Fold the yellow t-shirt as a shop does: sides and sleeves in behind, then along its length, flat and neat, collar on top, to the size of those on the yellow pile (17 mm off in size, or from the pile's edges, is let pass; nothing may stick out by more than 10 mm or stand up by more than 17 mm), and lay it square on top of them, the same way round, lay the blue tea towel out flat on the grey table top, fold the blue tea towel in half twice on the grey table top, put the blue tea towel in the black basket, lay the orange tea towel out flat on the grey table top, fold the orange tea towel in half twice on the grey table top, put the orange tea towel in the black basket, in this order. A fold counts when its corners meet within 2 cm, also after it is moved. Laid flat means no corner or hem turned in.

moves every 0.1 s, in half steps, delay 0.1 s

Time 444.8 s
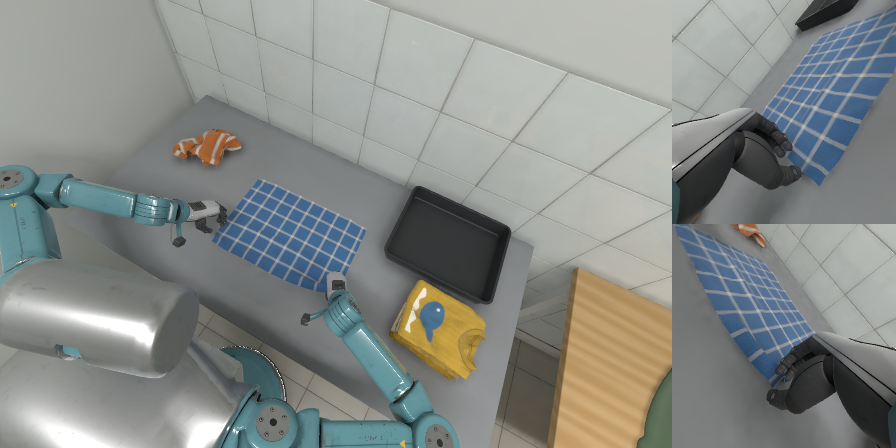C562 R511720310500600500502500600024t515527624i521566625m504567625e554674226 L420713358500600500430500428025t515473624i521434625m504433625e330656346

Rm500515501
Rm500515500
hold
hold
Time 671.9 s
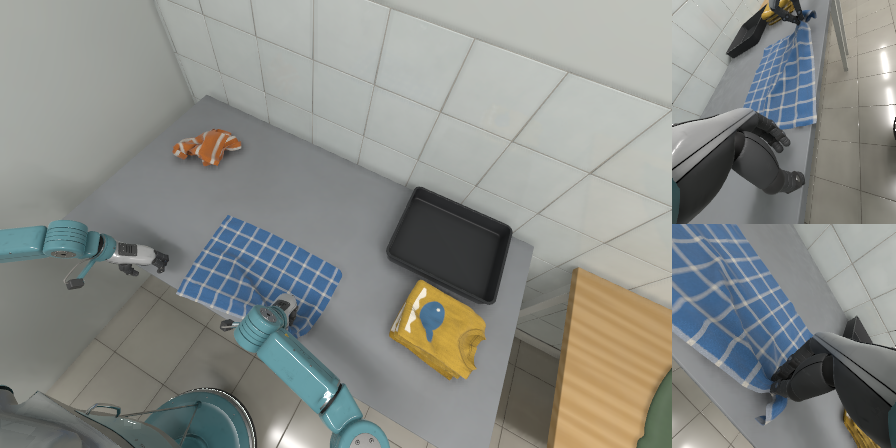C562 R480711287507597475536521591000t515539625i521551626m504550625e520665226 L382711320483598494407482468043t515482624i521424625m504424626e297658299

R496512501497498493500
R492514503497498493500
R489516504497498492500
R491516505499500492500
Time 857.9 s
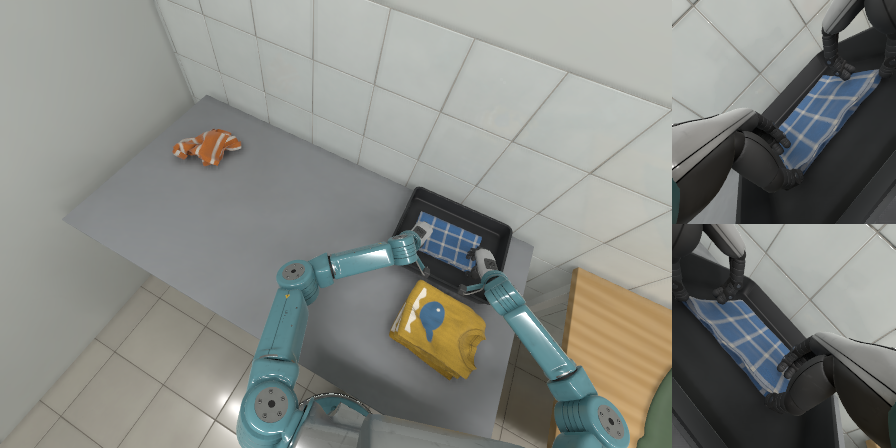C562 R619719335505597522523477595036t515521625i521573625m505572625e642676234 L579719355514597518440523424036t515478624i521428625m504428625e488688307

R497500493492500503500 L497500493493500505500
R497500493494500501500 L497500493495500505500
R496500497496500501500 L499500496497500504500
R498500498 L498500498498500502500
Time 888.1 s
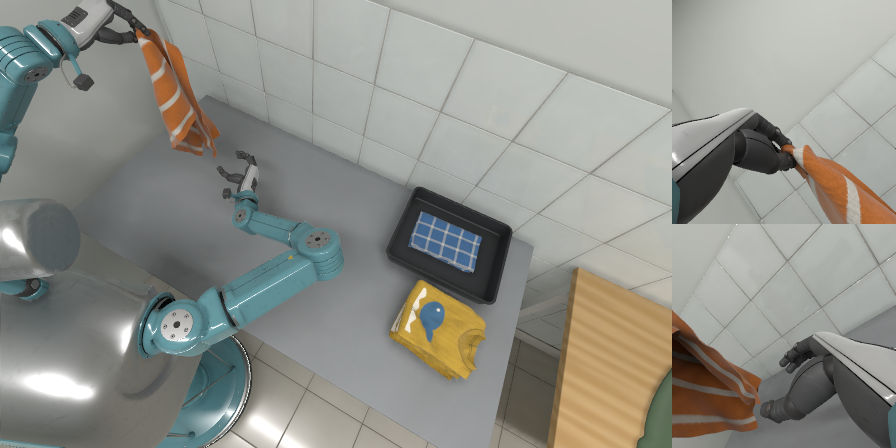C562 R428691403424510564564498577059t515510625i521584625m504584626e501660316 L398604416538567564465574443000t515457625i524446626m504457624e318639361

R483500506503512507500
R489500504501508504500
R493500503502504502500
hold
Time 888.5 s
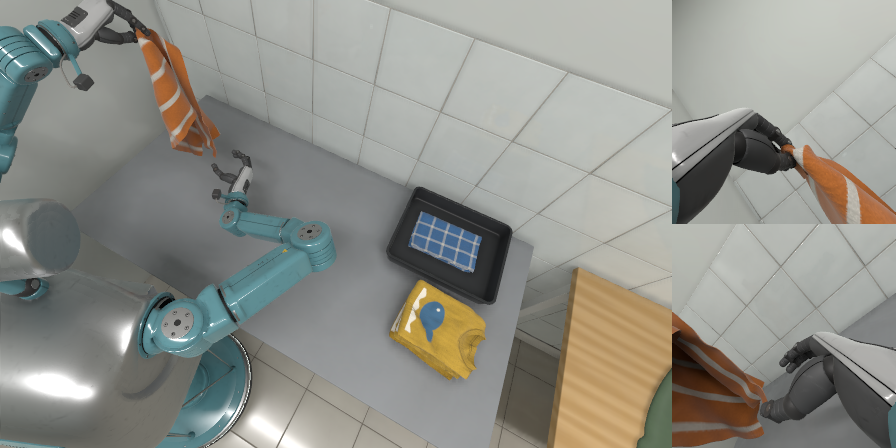C562 R425691404430505571571500571059t515510625i521584625m504584626e497662321 L398604416538567564465574443000t515457625i524446626m504457624e318639361

hold
hold
R495500503
R490500511e490492513
R483500518500500502500
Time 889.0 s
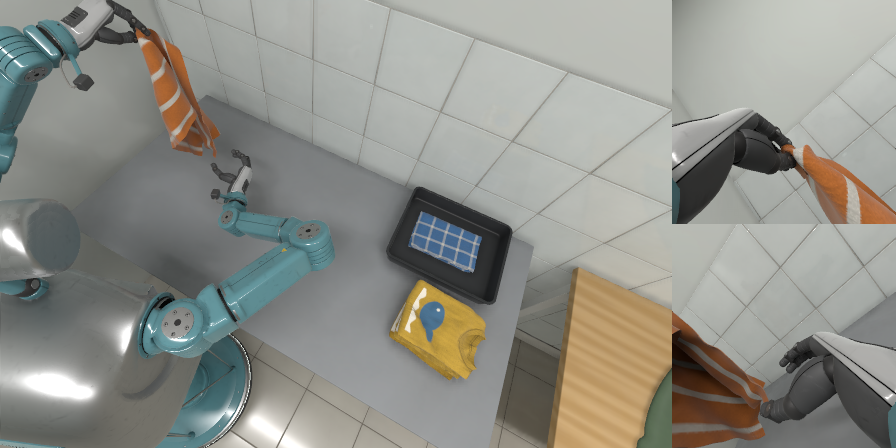C562 R425691404430504571571499570059t515510625i521584625m504584626e496663322 L399604416538567564465574443000t515457625i524446626m504457624e318639361

R479500521
R476504523
R476502523
R476502523
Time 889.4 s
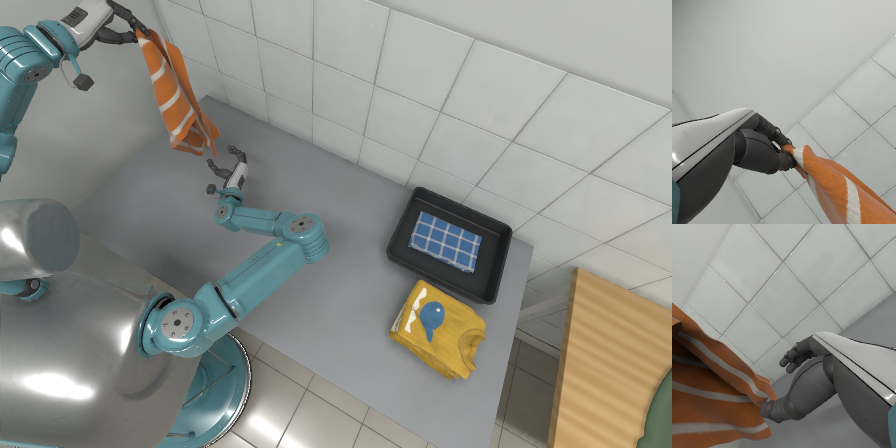C562 R420691409430503571571500570059t515510625i521584625m504584626e492663327 L398604416538567564465574443000t515457625i524446626m504457624e318639361

R478502523
R481500519
R486500512
R493500507
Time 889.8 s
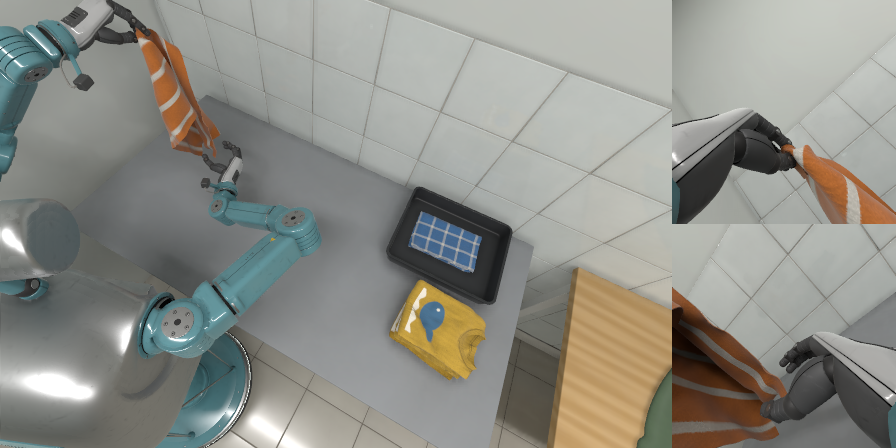C562 R416691413430503571571500570059t515510625i521584625m504584626e487663331 L398604416538567564465574443000t515457625i524446626m504457624e318639361

hold
hold
hold
Rt500504500i500495500m500495500
hold
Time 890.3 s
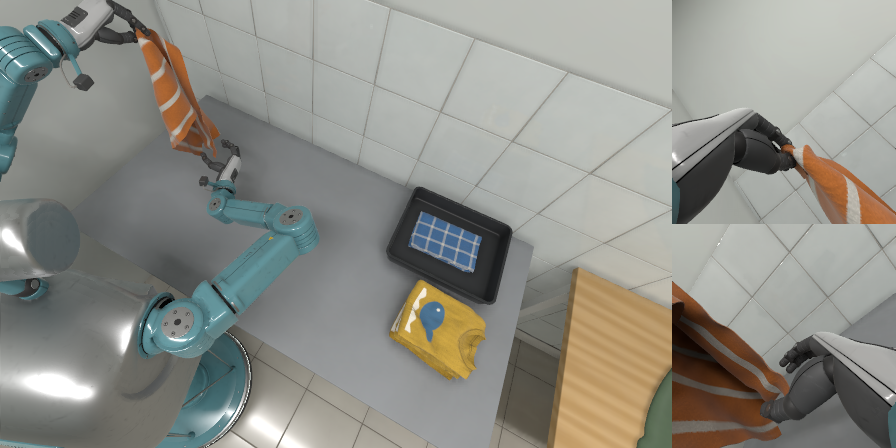C562 R415691414430503571571500570059t515510625i521584625m504584626e486664332 L399604416538567564465574443000t515457625i524446626m504457624e318639361

Rt500504500i500495500m500495500
Rt500504500i500495500m500495500
Rt500504500i500495500m500495500
Ri500495500m500495500
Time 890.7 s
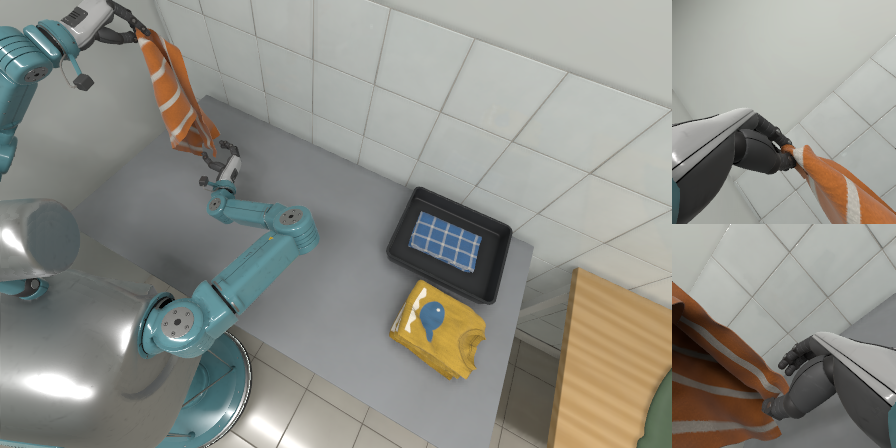C562 R415691414430503571571500570049t515514625i521578625m505578626e486664332 L398604416538567564465574443000t515457625i524446626m504457624e318639361

Rt500504500i500495500m500495500
Rt500505500i500495500m500495500
Rt500505500i500495500m500495500
Rt500505500i500495500m500495500
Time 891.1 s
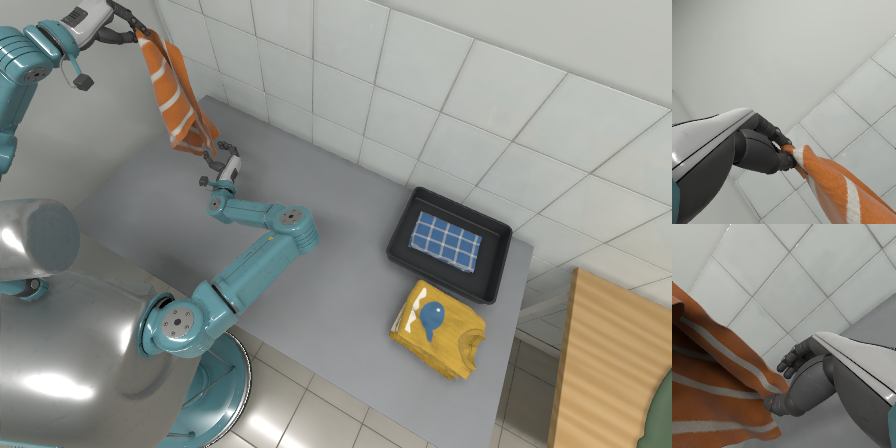C562 R415691414430503571571500570036t515520625i521571625m505571626e486664332 L398604416538567564465574443000t515457625i524446626m504457624e318639361

Rt500506500i500495500m500494500
Rt500506500i500495500m500494500
Rt500506500i500495500m500494500
Rt500506500i500495500m499494500
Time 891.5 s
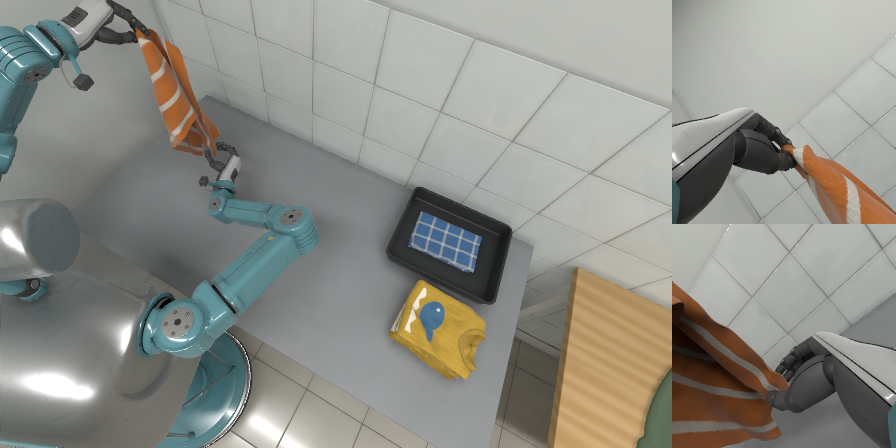C562 R415691414430503571571500570025t515525625i521566625m505565626e486664332 L398604416538567564465574443000t515457625i524446626m504457624e318639361

Rt500506500i500495500m499494500
Rt500506500i500495500m500494500
Rt500506500i500495500m500494500
Rt500507500i500494500m500494500
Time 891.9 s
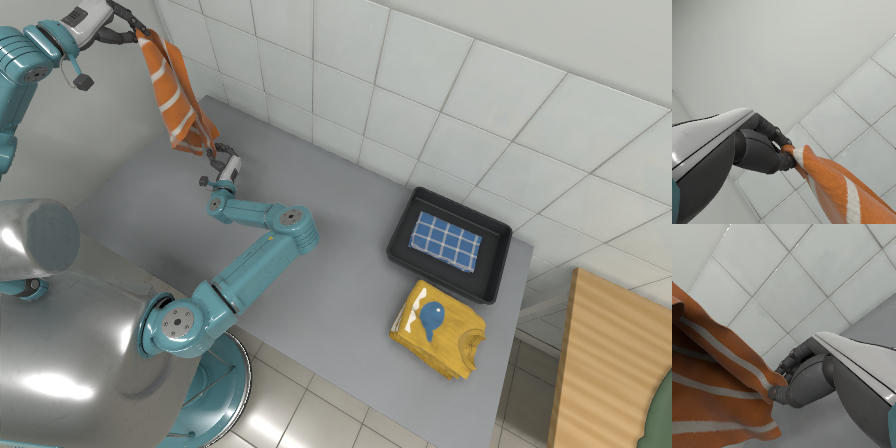C562 R415691414430503571571500570010t515533625i521559626m504557626e486664332 L398604416538567564465574443000t515457625i524446626m504457624e318639361

Rt500506500i500494500m500494500
Rt500507499i500494499m500494499
Rt500507499i500494499m500494499
Rt500507499i500494499
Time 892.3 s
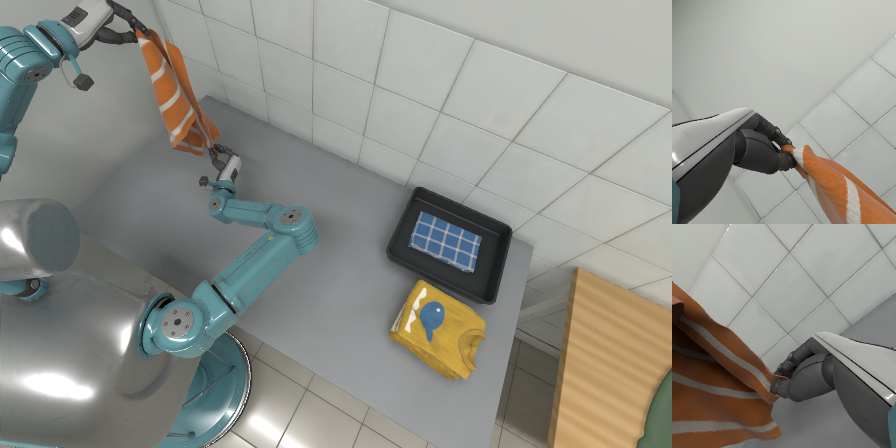C562 R415691414430503571571500570000t516539625i521553626m504550626e486664332 L398604416538567564465574443000t515457625i524446626m504457624e318639361

hold
Rt500504499i499497499
Rt500511496i499493497m501496498
Rt501518493i498488495m501494497
